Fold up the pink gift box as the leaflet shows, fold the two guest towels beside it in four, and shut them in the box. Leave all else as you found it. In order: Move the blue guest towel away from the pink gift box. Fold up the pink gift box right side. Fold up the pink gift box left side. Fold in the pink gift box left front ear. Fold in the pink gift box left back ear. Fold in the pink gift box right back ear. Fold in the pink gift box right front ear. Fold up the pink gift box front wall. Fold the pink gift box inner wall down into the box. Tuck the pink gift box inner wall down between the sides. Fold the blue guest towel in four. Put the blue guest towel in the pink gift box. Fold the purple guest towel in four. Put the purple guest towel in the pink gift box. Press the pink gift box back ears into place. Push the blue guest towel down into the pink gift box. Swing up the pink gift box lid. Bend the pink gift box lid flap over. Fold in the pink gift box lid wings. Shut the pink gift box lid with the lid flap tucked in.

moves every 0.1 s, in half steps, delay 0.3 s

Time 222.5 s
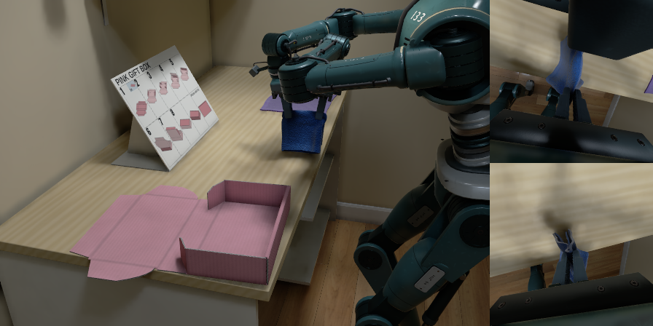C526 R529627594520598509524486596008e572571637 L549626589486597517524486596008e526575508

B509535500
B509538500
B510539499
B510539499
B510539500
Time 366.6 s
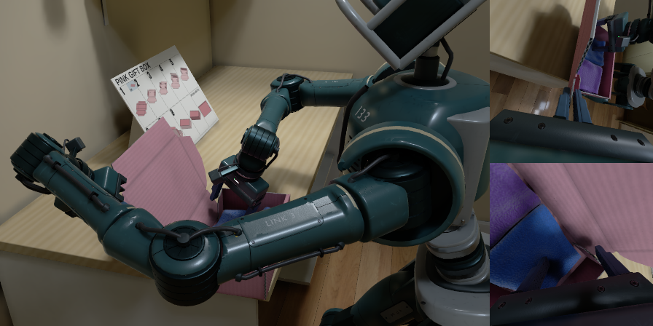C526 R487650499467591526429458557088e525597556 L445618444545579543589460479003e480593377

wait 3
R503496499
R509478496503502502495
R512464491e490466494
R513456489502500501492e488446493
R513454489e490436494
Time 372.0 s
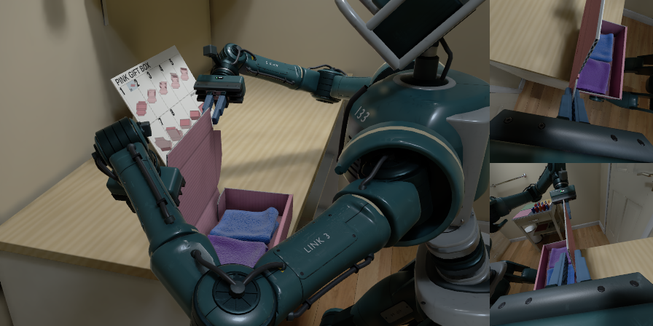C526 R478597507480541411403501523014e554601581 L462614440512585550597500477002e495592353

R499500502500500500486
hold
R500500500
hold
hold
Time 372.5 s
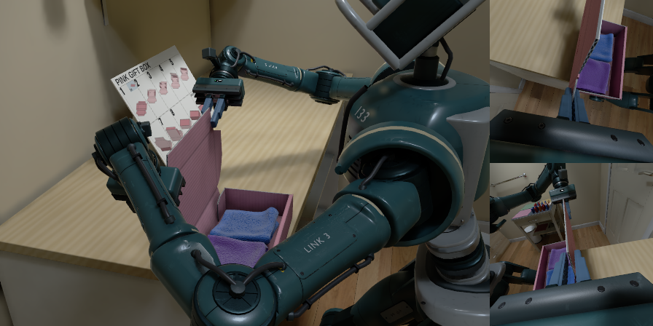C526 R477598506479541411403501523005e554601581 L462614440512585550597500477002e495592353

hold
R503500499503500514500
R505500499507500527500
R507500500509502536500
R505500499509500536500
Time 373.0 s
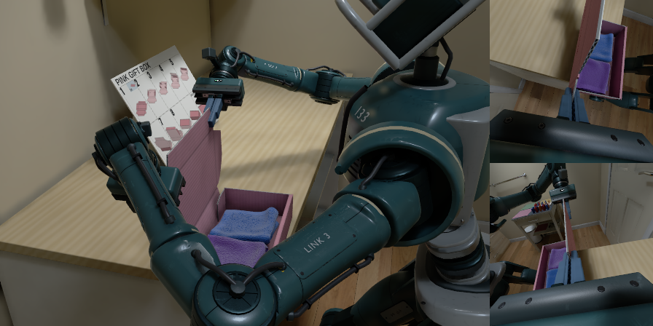C526 R478598506478541411403497522002e554602581 L462614440512585550597500477002e495592353

R504500500509500536500
R504500500509500536500
R504502500508502537500
R504502500510502538500
R504502500508502537500
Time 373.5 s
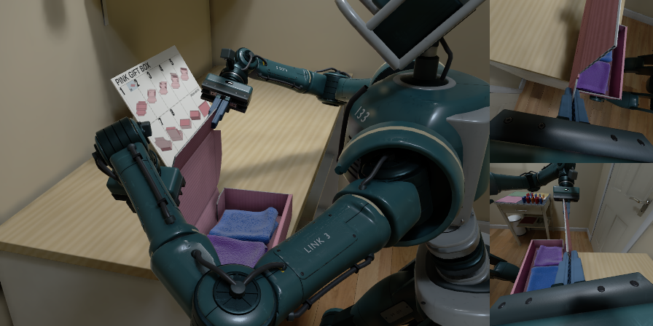C526 R479598506466539414408466521002e560604583 L462614440512586550597500477002e495592353

R504502500508500537500
R504502500509502536500e526506507
R504502500508502537500
R504504500508502537500
R504504500508502537500
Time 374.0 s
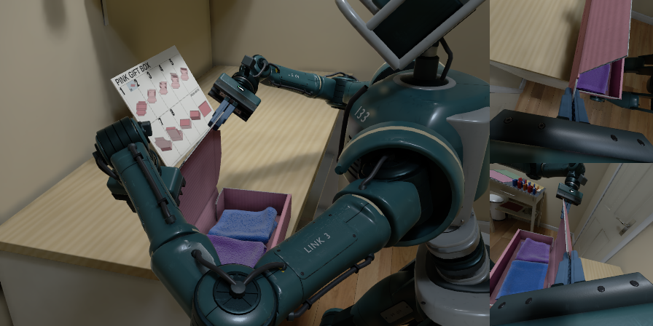C526 R481599505455532417424437517002e567607585 L462614440511586551597500477002e495592353

R502502501509502536500
R502502501509502536500
R502504501508502537500
R503504502508502537500
R502504501508502537500
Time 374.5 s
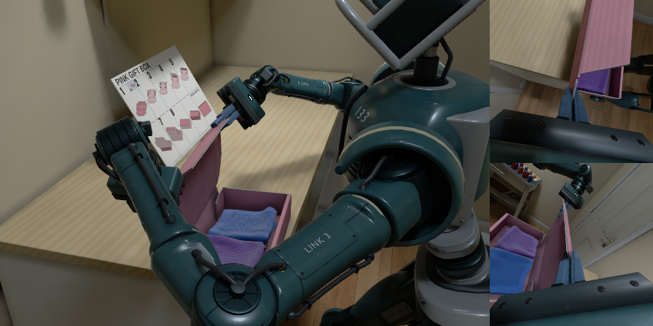C526 R482600505446523419447416511002e573611585 L462614440511585551597500477002e495592353

R501504503508502537500
R501504503508502537500
R501504503508502537500
R501504503508502537500
R501506503506504536500e516538481
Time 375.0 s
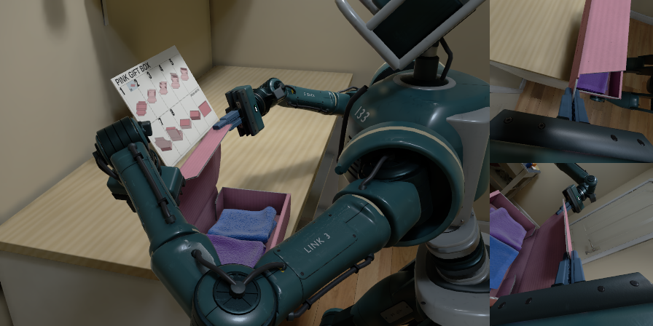C526 R483602505441510420477403504002e577619583 L462614440511586551597500477002e495592353

R501506503506504536500
R498504503507502535500
R498502503504502524500
hold
hold
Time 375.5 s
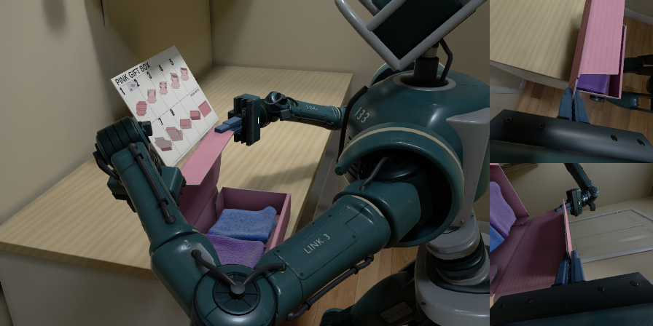C526 R483603505440498420508400497002e580629577 L462614440512586551597500477002e495592353

hold
R499494502495502485510
R499492502491502472520
R500492500489502463500
R501496498490500462513
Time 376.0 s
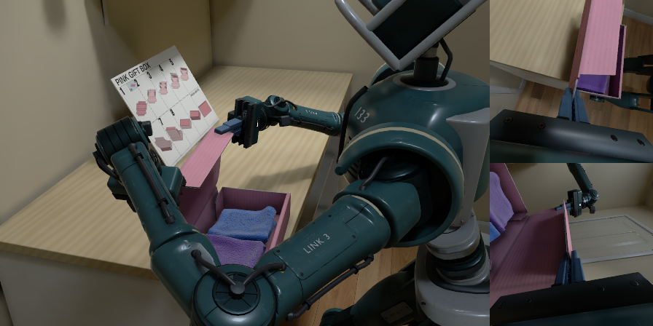C526 R483603505440497420509400497006e580629577 L462614440512586550597500477002e495592353

R501494498490500462500
R500494500490500462500
R501494503490500462500
R503494507492500463500
R508490514491498464500
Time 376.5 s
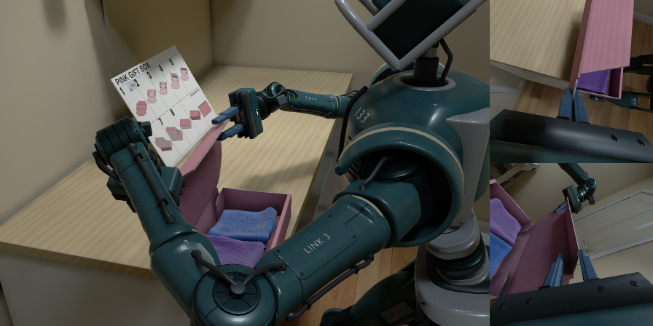C526 R483601505441511420475403506028e577617584 L462614440512586550597500477002e495592353

R512486523491498464503
R515484530490500462500
R515484533492500463500
R512484531492500470500
R509486524494500475500
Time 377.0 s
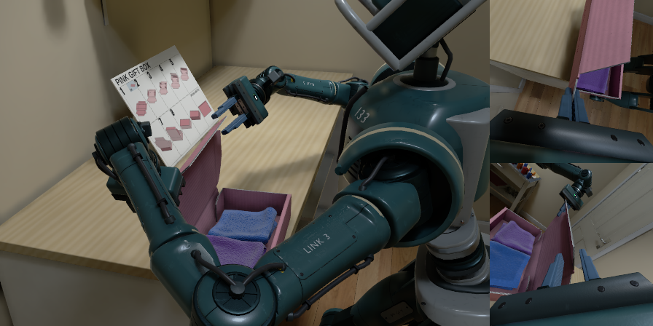C526 R485598510447524419444418513031e577609587 L462614440512586550597500477002e495592353

R504488521494500475500
R503490518496500476500e495480504
R500498516504502474500
R496508514512506472500
R494512510516508470500
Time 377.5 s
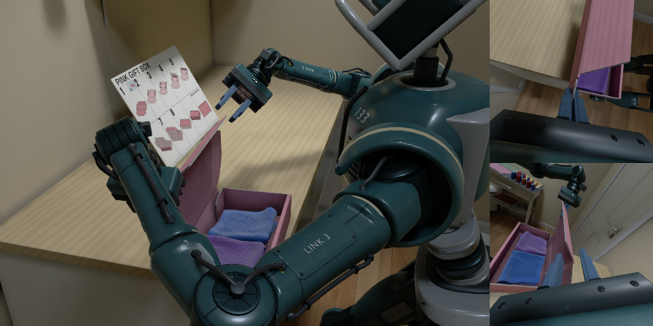C526 R487595516453531417426435517031e577604588 L462614440512586550597500477002e495592353

R492514509517508468500
R491514511517508468500
R493512512517508468500
R494512510518508471500
R494512510518508471500
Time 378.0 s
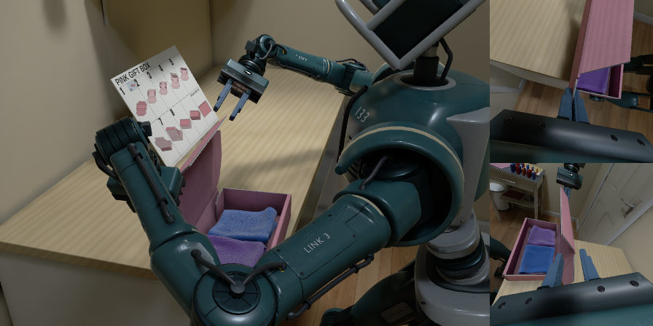C526 R485597519460554426412456516031e570597588 L462614440512586550597500477002e495592353

R494514510517508468500
R493514512517508468500
R494514510516508470500
R494512510516508470500
R494512510517508468500
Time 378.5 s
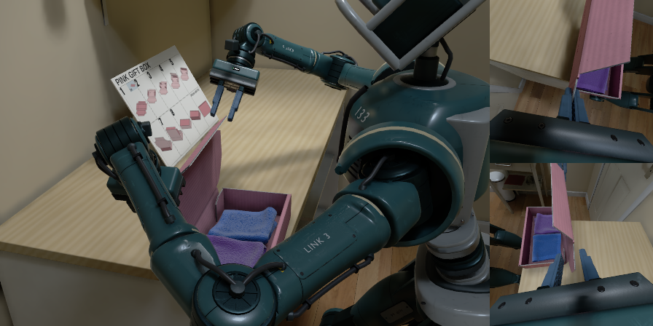C526 R484601523473574438404479518031e560591586 L462614440512586550597500477002e495592353

R494512510518508471500
R496508507510506483500
hold
hold
hold
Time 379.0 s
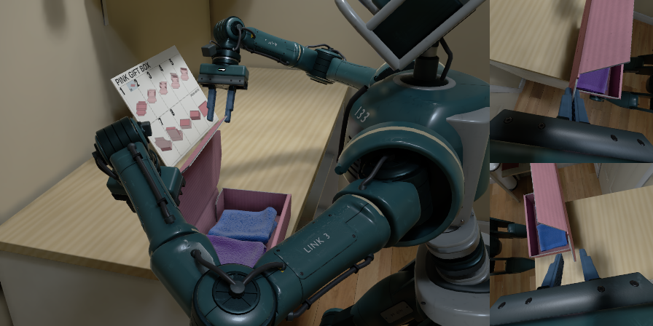C526 R482604525489586450403501523031e550586581 L462614440512586550597500477002e495592353

R498512492503500499494
R497526486503500499488
R495534481503500499500
R495534481502500501493
R495534481504498500500
R496530484
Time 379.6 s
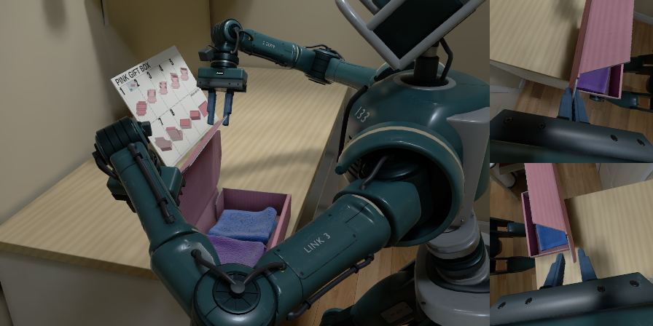C526 R482607523489587451403501523019e549588581 L462614440512586550597500477002e495592353

R497518489
hold
hold
R500500500500502500486
hold
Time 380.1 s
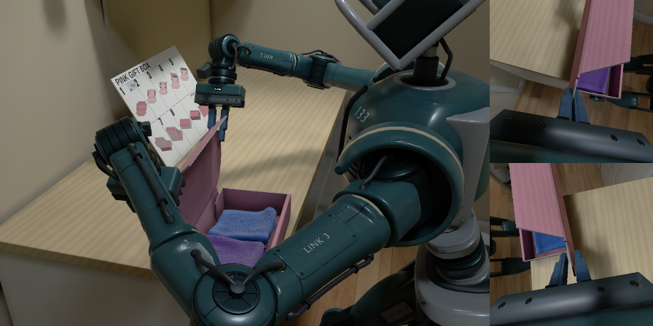C526 R481614519489588453403500522014e548590580 L462614440512586550597500477002e495592353

R500500500500500500500
hold
hold
hold
R500500500500514500500 L499500502500486500500
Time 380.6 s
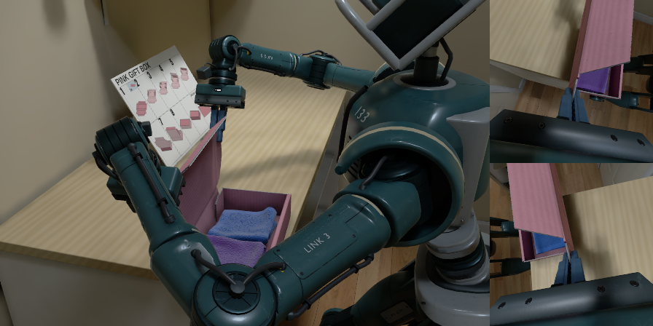C526 R481614519489588453403500523002e548590580 L462614440512586550597500477002e495592353

R498500503500528500500 L498500503500472500500
R496500507499534502500 L494500506501466503500
R489498510499534502500 L489500510501464503500
R483498513500536500500 L482500515500464500500
R478498517500536500500 L477500519500464500500e493494508
R474500520499536502500 L473500521499464502500e488492512
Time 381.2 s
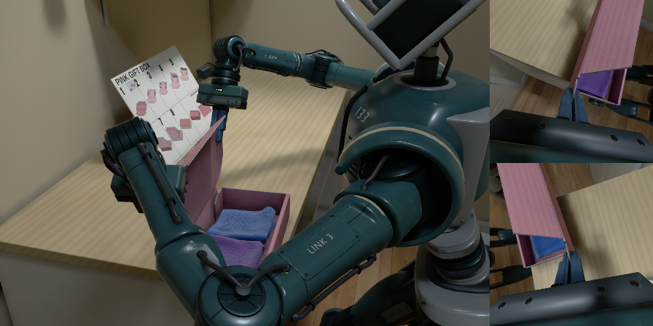C526 R480614520481588456408500540002e551590582 L461614441502586551600500496002e497591351

R470500522501536503500 L469500524501464503500
R467500524500536500500 L467502527500466500500
R461498526500536500500 L465500528500466500500
R461498526499536502500 L462500528499464502500
R460498527501536503500 L459500529501464503500
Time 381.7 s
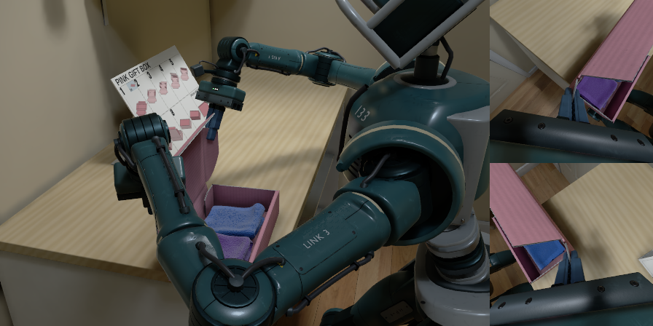C526 R474614525468588464425500566002e551588582 L455614446486586550596500527002e493590356

R459498529501536503500 L460502532499464502500
R457500528499536502500 L458502531499464502500
R457500528499536502500 L458502531499464502500
R458498526499536502500 L458500531499464502500
R460498527502536501500e480488490 L460500532499462502500e475492550
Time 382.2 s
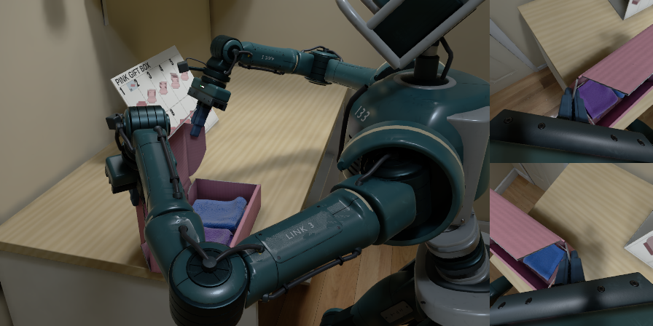C526 R464614531459588476449500586002e548587580 L445614455472586543584500554002e486591365

R461498526502536501500e480486486 L461502530499464502500e476490551
R462500524499536502500e479488485 L463502527499464502500e479492550
R466500522499536502500 L466502526499464502500e481490551
R470498519500536500500 L469502524499464502500
R471498517502536501500 L473500521499464502500
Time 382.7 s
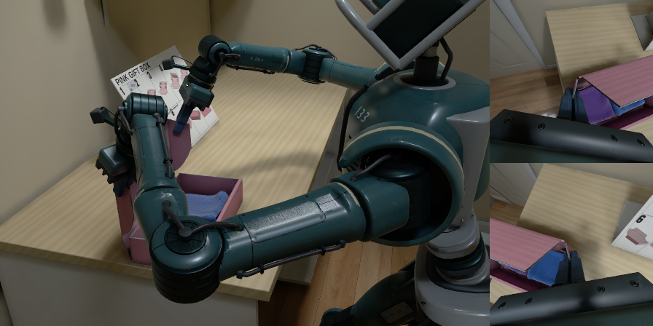C526 R453614538453588490478500598002e542584576 L435614463460586533563500578002e479589379

R476500513502536501500 L475500518499464502500
R480500509499536502500 L481502516499464502500
R487500506500536500500 L487502511500464500500
R493500503501534503500 L496502507499466502500
R515502498503522511500 L514504497501478510500
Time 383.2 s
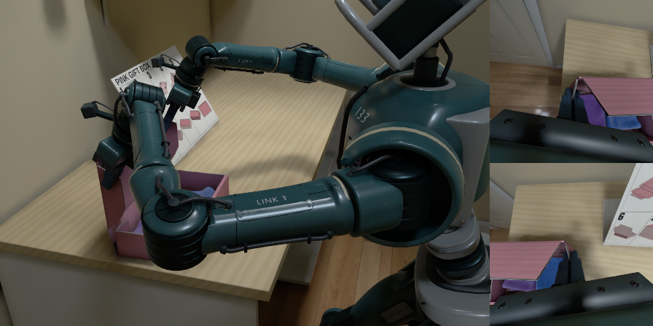C526 R446614541452588505509500600002e536582571 L428613470452586519536500593002e476587391

R535504496504510521500 L534506490504490521500
R547506491506502525500 L544508485504496524500
R549508492506502525500 L547510484504498524500
R547512491506502525500 L544512485504498524500e507506469
R546512493506502525500 L546514486503498525500e507510474
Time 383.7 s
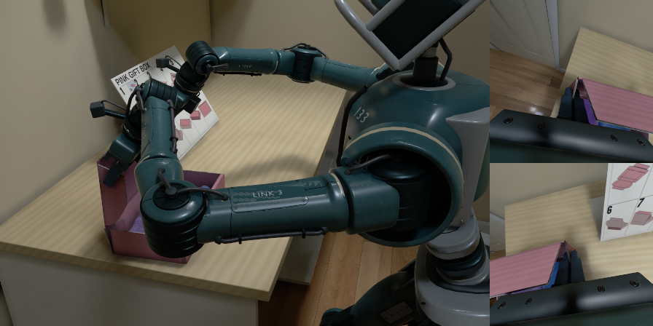C526 R448614540445582516527500596002e540584574 L431614471441580512518499598002e476589391

R546512493506500525500 L544514485503498525500e506514478
R546514493504500524500 L544514485504498524500
R547516491504500524500 L544518485504498524500
R544516494504502524500 L542516485504498524500
R528512496502502515500 L528512489
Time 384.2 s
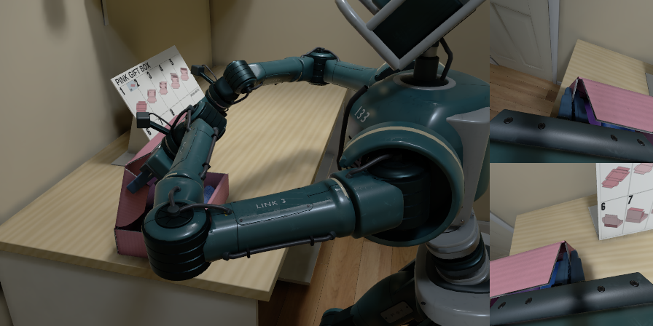C526 R460617538428567520527501596002e551589582 L443616468424564515518498598002e477592385

R513506498 L510506492500498504500
hold
R503502502
hold
R503502502500500500510
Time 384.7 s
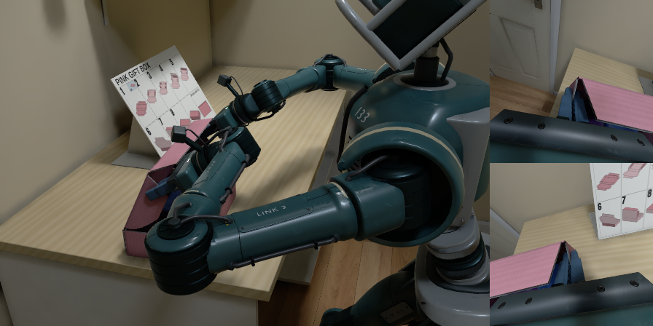C526 R467619536420556522527502596002e555592584 L450618467417553517519498598002e478595384

hold
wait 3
L500502500
hold
hold
R506504490493492503500 L504504500500500504500
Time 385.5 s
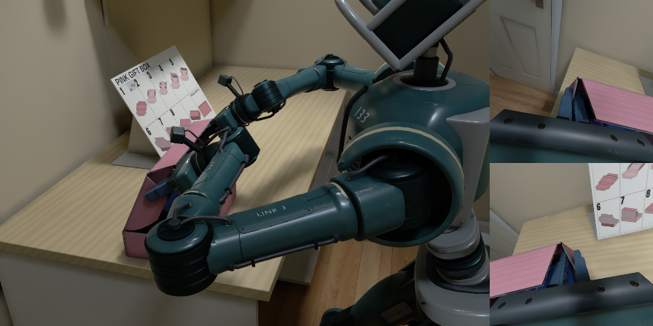C526 R467619537420556522527502596013e556592584 L449619466417553516518498598002e478595384

R511508481486484508503 L507506500502500508500
R518512483482476510500 L511508497503500511500
R523514486482472510503e567504521 L513508498502500513500
R525518489485472510500 L513512498502500515500
R525518489485474510500 L515512498501500517500
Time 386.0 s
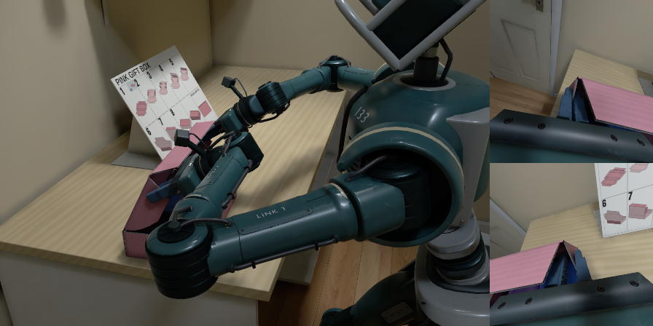C526 R469620534416553509518510598016e562594586 L451620466414548517518497598002e478596383

R525522489487476511500 L516516496502498520500
R522522490488478509500 L517516499504498521500
R515516495492486505500 L510512499
L504504500500500504500e499498506
hold
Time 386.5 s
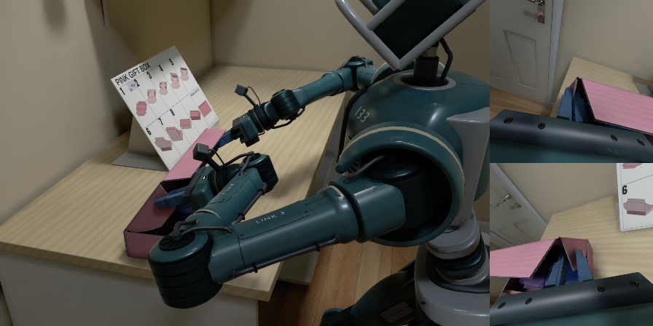C526 R475625532412545484494523597019e579596590 L455623465407533519519496598002e479601384

hold
hold
R498500496
R500502493 L500502500499500502500
R504508493497496505500 L505508499501498510500
R509516493495492509500 L511516497503498518500
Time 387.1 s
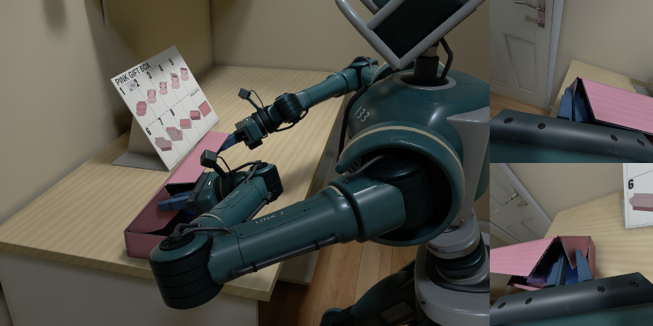C526 R476626532412544482492524597019e580596590 L455623465407531519519496598002e479601384

R512520496497492510500e524524498 L513520498504498524500
R512522496498494508500e526538495 L513520498504500524500
R510520495498494508500e531558488 L513520498504500524500
R509520496498494508500e534566483 L510520499503498523500
R505516499499496506500e527552486 L507518500503498518500
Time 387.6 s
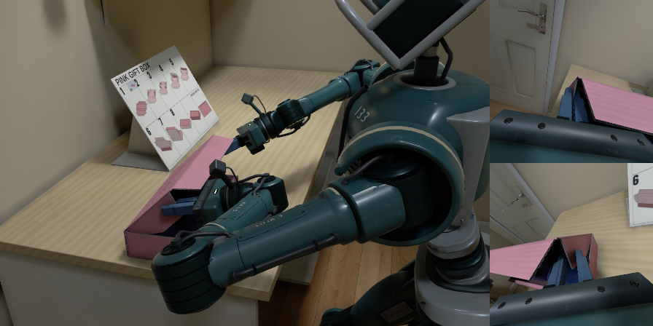C526 R478629530411539477487525596019e584601590 L457626464404518520519496598002e480606385

R502508501500500504500 L504510500
hold
hold
hold
R505498503
